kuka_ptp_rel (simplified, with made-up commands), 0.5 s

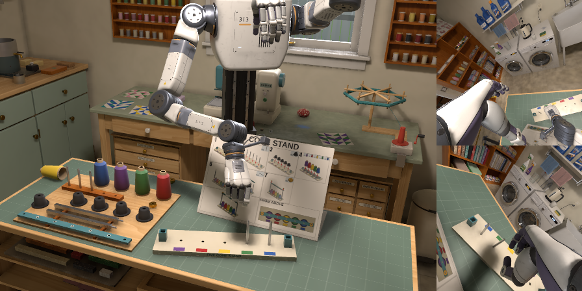R joints 28 22 -45 85 10 -63 45, 600 -137 132, 1 0 -100, 100 -1 1, 9, tips 18 30 107, 18 64 108, 6 43 74, -10 41 66, -21 39 60. L joints 111 2 -77 78 71 -98 73, 557 -95 635, 0 0 -100, -100 0 0, 96, tips 15 12 123, 21 -106 124, 4 -106 125, -13 -107 122, -28 -104 102. Torso joints 925. Base. Camera 1739 -423 840, -90 16 -40, 17 99 2

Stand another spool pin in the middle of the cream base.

R: PTP_REL {A1 -11.23, A2 11.05, A3 8.23, A4 19.11, A5 -4.04, A6 -12.77, A7 13.21}
R: GRIP(9.3)
L: PTP_REL {A1 -0.09, A2 0.18, A3 -0.02, A4 0.49, A5 -0.04, A6 -0.04, A7 0.30}
SET_torso({t1 1.5})
